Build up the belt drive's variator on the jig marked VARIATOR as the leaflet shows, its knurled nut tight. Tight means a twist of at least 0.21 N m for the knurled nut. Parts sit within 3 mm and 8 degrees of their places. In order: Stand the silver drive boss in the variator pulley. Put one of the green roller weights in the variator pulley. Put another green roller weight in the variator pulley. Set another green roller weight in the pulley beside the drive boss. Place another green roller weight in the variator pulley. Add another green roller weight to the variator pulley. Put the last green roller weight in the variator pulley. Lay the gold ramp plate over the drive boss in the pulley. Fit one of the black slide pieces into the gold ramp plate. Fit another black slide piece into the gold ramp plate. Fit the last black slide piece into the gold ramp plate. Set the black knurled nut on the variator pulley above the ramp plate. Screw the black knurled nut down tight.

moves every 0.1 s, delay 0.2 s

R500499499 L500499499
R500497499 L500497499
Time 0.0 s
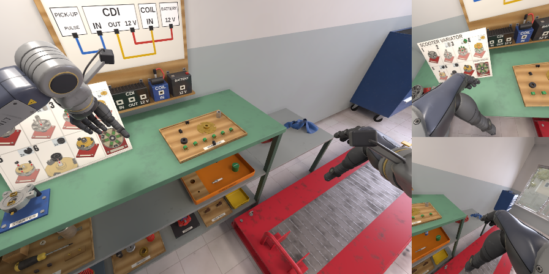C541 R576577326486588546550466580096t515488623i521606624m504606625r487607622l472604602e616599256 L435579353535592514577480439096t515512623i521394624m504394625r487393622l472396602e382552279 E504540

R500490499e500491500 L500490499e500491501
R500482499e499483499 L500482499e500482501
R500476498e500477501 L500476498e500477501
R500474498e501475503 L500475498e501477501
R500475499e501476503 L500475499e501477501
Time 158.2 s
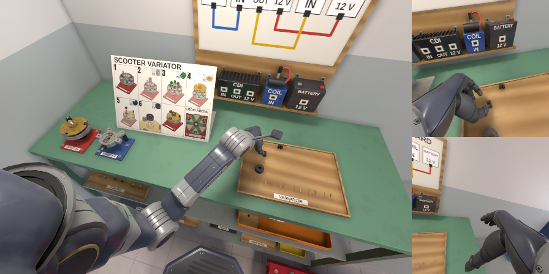C552 R621572274500587549569464563096t515488623i521606624m504606625r487607622l472604602e602609203 L552639350550586497489504401015t515474624i515432625m506457574r490460566l479461560e467629280 E518552

hold
L498499500
L497499501
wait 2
L499500499
hold
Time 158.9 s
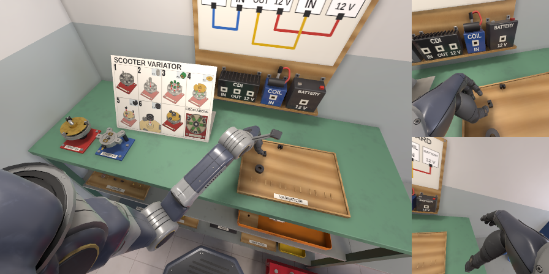C552 R621572274500587549569464563096t515488623i521606624m504606625r487607622l472604602e602609203 L551639350550586497489504401015t515474624i515432625m506457574r490460566l479461560e467629280 E518552

L501503499
L504509499
L507514499
L509516498
L508514498
L505510499
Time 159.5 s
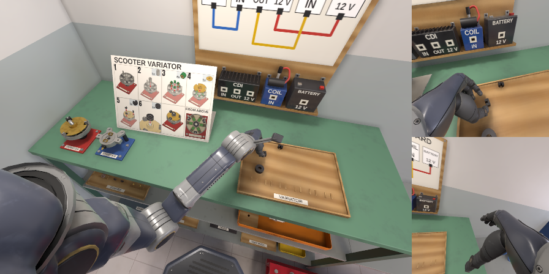C552 R621572274500587549569464563096t515488623i521606624m504606625r487607622l472604602e602609203 L554644350550586497489503401015t515474624i515432625m506457574r490460566l479461560e467629279 E518552

L502505500
hold
hold
L499500499t500497500i500503500
Lt500496500i500504500
Lt500496500
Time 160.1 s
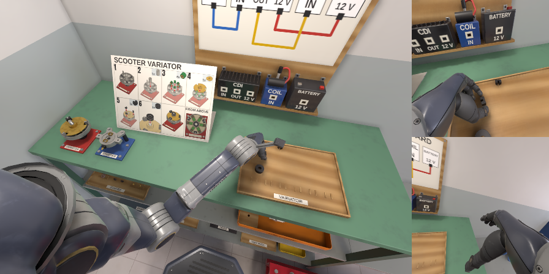C552 R621572274500587549569464563096t515488623i521606624m504606625r487607622l472604602e602609203 L556648350550586497489504401015t515474624i515432625m506457574r490460566l479461560e467629279 E518552

Lt500496500i500504500
Lt500497500i500504500
Lt500497500i501504500
Lt500501500i500501500
L499495500t500496499i501505499r500500499l500500499
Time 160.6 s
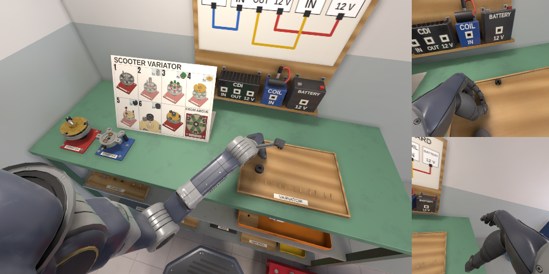C552 R621572274500587549569464563096t515488623i521606624m504606625r487607622l472604602e602609203 L557648350550586497489504401007t515469624i515437625m506457574r490460566l479461560e467629279 E518552

L496489500500499500500t501490497i501510497m500500497r500500497l501500498
L482482500500496500500t501486496i502513496l501500497
L466479501500492500500m500500497r500500497
L455481502500490500500t501486496i502513496m500500497r500500497l501500497
L450484502500489500500m500500497r500500497
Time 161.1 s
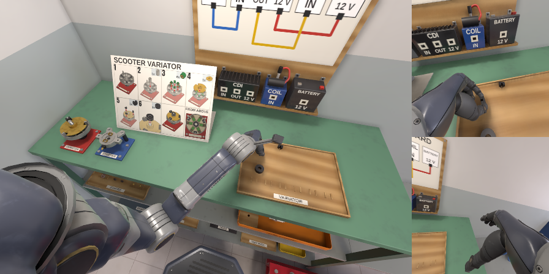C552 R621572274500587549569464563096t515488623i521606624m504606625r487607622l472604602e602609203 L551643350550587500493504400005t515468624i516439625m506457571r490460563l479461557e467630279 E518552

L449487502500489500500m500500497r500500497l500500498
L449489502500489500500m500500497r500500497l500500498
L448489502500489500500
L448490503500489500500m500500497r500499498l500499498
L448491502500489501500
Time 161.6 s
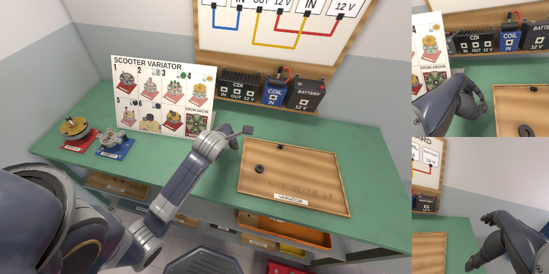C552 R621572274500587549569464563096t515488623i521606624m504606625r487607622l472604602e603609203 L524635352549586510514504401005t515468624i516439625m506456567r490460559l479461554e459632270 E518552

L448491502500489501500
L449491502500489500500m500499498r499499499l500499499
L449491502500490500500
L448492502500490500500
L449492503500489500500m500499499r500499499l500499499
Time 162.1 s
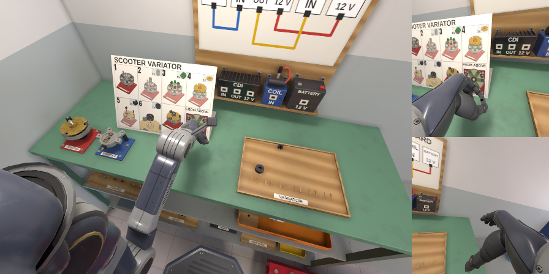C552 R621572274500587549569464563096t515488623i521606624m504606625r487607622l472604602e603609203 L496630353546586521535504406005t515468624i516439625m507456564r490459557l479460552e454633261 E518552

L449492503500489500500
L449493502500489500500
L449493502500489500500
L448493502500489500500
L448493502500489500500
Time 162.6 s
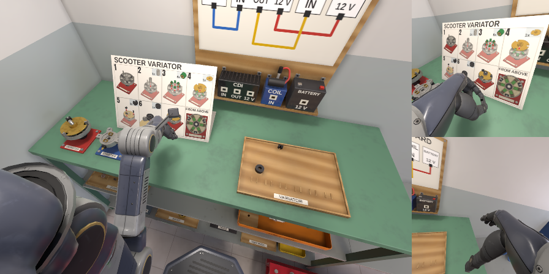C552 R621572274500587549569464563096t515488623i521606624m504606625r487607622l472604602e603609203 L467626355541586530553504415006t515468624i515439625m507455563r490458556l478459551e454633258 E518552

L449494502500489500500
L449495502500489501500
L448495503500489501500
L449495503500489500500
L449495502500489500500
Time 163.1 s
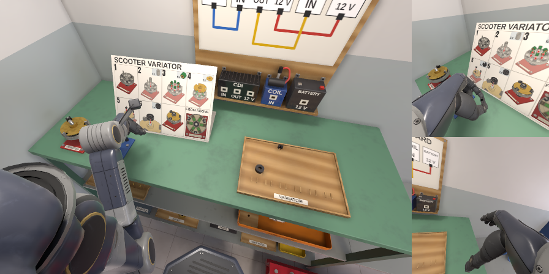C552 R621572274500587549569464563096t515488623i521606624m504606625r487607622l472604602e603609203 L439622357533586537570504428006t515468624i515439625m507455562r490458556l478459551e456633263 E518552

L448496502500489500500
L449496502500489500500
L449497502500489501500
L448498502500489501500
L449498502500489500500
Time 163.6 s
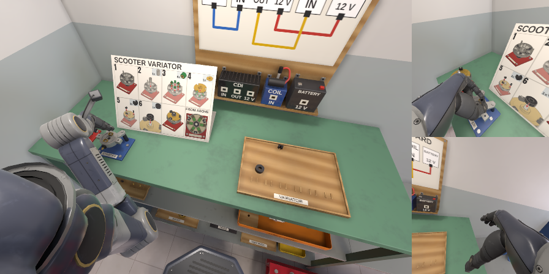C552 R621572274500587549569464563096t515488623i521606624m504606625r487607622l472604602e603609203 L410620359526586543583503444006t515468624i515439625m507455562r490458556l478459551e454631277 E518552

L449499502500488500500
L449501503500488501500
L449503503500489501500
L452507502501489501500
L457511502501490500500
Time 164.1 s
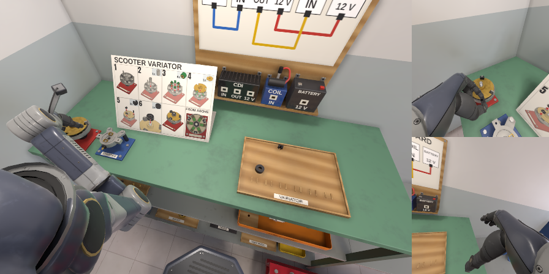C552 R621572274500587549569464563096t515488623i521606624m504606625r487607622l472604602e603609203 L381620361516587547593503463006t515468624i515439625m507455562r490458556l478459551e447626290 E518552

L471513501500492500500
L486512500500495501500
L495507500
L499502499t502487496r500499500
hold
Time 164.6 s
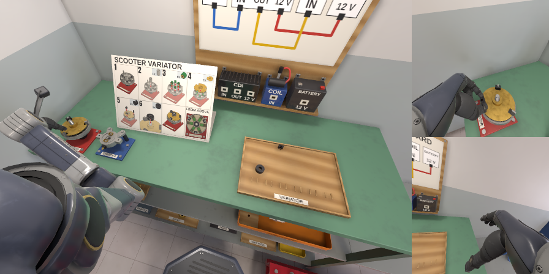C552 R621572274500587549569464563096t515488623i521606624m504606625r487607622l472604602e603609203 L364626362509587549597503476006t515468624i515439625m507455562r490458556l478459551e442623295 E518552

hold
hold
hold
L501500499
L502500499
hold
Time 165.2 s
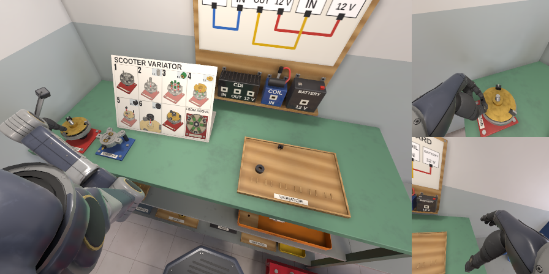C552 R621572274500587549569464563096t515488623i521606624m504606625r487607622l472604602e603609203 L364627362509587549597504476006t516468624i515439625m507455562r490457556l478459551e443623295 E518552

hold
hold
L499501499
L499502499
L499504498
L499506498
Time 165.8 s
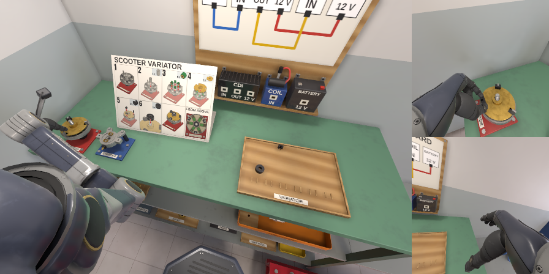C552 R621572274500587549569464563096t515488623i521606624m504606625r487607622l472604602e603609203 L365627362509587549597504476006t516468624i515439625m507455562r490457556l478459551e443624295 E518552

L499507499
L499507499
L500506498
L500504498
L499503499
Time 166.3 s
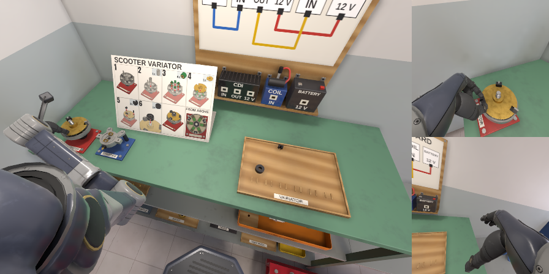C552 R621572274500587549569464563096t515488623i521606624m504606625r487607622l472604602e603609203 L364631362509587549597504476006t516468624i515439625m507455562r490457556l478459551e443625293 E518552

L499502499
L500501499
L502500498
L501500499
L499500500
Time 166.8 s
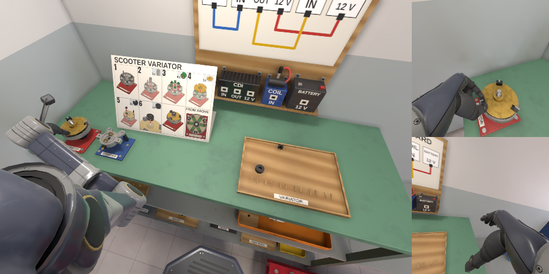C552 R621572274500587549569464563096t515488623i521606624m504606625r487607622l472604602e603609203 L364632361509587549597504476006t516468624i515439625m507455562r490457556l478459551e444625292 E518552

hold
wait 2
Lt500494498i501507498
L500501499t501500500i500501500
Lt500501500i500498500
Lt500502500i500497500
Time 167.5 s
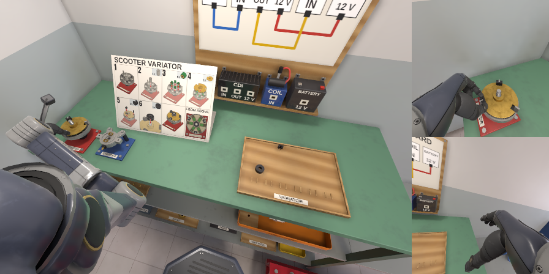C552 R621572274500587549569464563096t515488623i521606624m504606625r487607622l472604602e603609203 L364632362509587549597504476006t516467624i515438625m507455562r490457556l478459551e444625292 E518552

Lt500504500i500497500
Li500497500
Lt500504500
Lt499503500
Lt499503500
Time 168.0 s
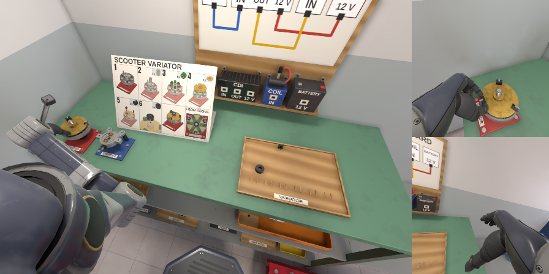C552 R621572274500587549569464563096t515488623i521606624m504606625r487607622l472604602e603609203 L364632362509587549597504476011t517471624i515434626m507455562r490457556l478459551e444625292 E518552

L499499499t499503500
L499495499
L502489499500501500500
L511482499498507500500t499500501i500499500m500501503r500501502l500501502
L521479499497513501500m500502507r500503504l500501503
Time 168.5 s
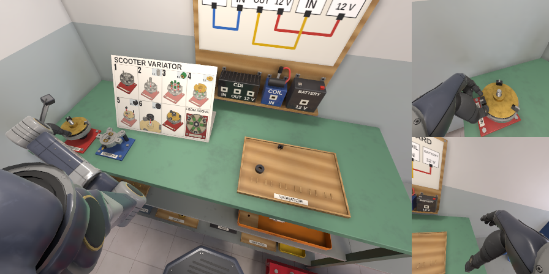C552 R621572274500587549569464563096t515488623i521606624m504606625r487607622l472604602e603609203 L364632362509587549597504476016t516474624i515433626m507455562r490457556l478459551e444625293 E518552

L529482499496516502500m500502507r500502506l501502506
L535488499496517502500m500500506r500500504l500500504
L538492498496518502500m500500505r500500503l500500502
L538494498496518502500m500500502r500500502l500500502
L538496498496518502500m500500502r500500502
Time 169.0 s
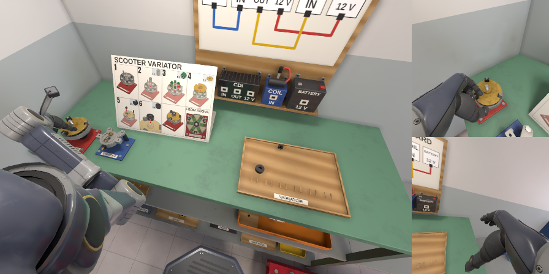C552 R621572274500587549569464563096t515488623i521606624m504606625r487607622l472604602e603609203 L377623361517590541589504454015t515475625i515432626m507457570r490459562l478460556e444625293 E518552

L539497498496518503500m500500502r500500502
L539498498496518503500r500500502l501500502
L538498499496517503500
L538499498497517503500
L539499498498518503500
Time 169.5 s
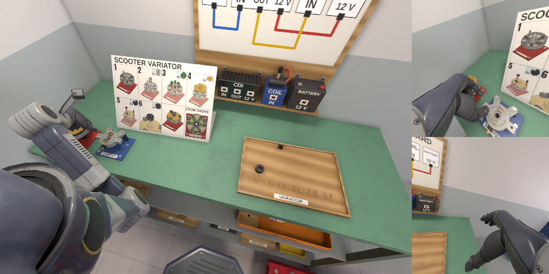C552 R621572274500587549569464563096t515488623i521606624m504606625r487607622l472604602e603609203 L399621360523593527568504427015t515474625i515432626m507457574r490459565l478460558e447627289 E518552

L539499498498518504500
L539500498497518504500
L539500498498517504500
L539500498499517504500
L539501498499518504500
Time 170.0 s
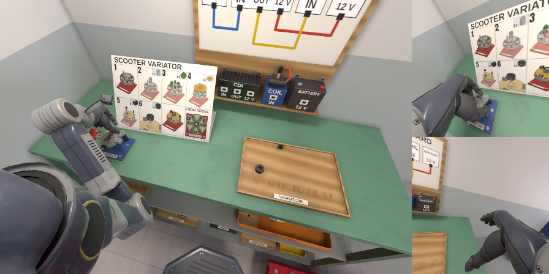C552 R621572274500587549569464563096t515488623i521606624m504606625r487607622l472604602e603609203 L421621359523596514539504408015t515474625i515432626m507457574r490459566l479460559e450629286 E518552

L539501498499518504500
L539501498499517504500
L539501498499517504500
L539502498500517504500
L539502498501517504500
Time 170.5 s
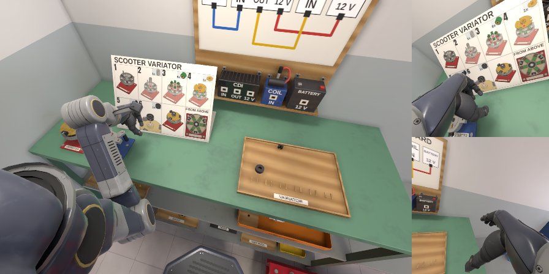C552 R621572274500587549569464563096t515488623i521606624m504606625r487607622l472604602e603609203 L444622358517598505506504400015t515474625i515432626m507457574r490459566l479460559e453630283 E518552

L539502497501518505500
L539502497501518505500
L539502498501517504500
L539502498502517503500
L539502497502517503500
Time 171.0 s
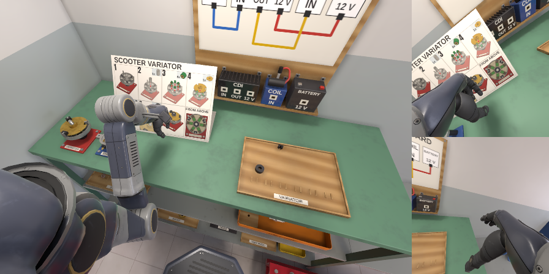C552 R621572274500587549569464563096t515488623i521606624m504606625r487607622l472604602e603609203 L466623357508600501472503404015t515474625i515432626m507457574r490459566l479460559e455630282 E518552

L539502497503517504500
L539503497503518504500
L538504497503518503500
L538503497503517503500
L538503497503517503500
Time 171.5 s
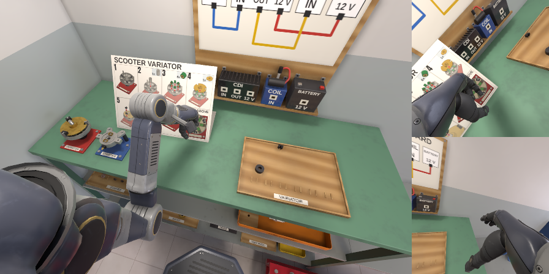C552 R621572274500587549569464563096t515488623i521606624m504606625r487607622l472604602e603609203 L488625356501600503442503419015t515474625i515432626m507457574r490459566l479460559e457629283 E518552

L539503497504517503500
L539503497504517502500
L538504497504518502500
L537504497505518502500
L537504497505517501500
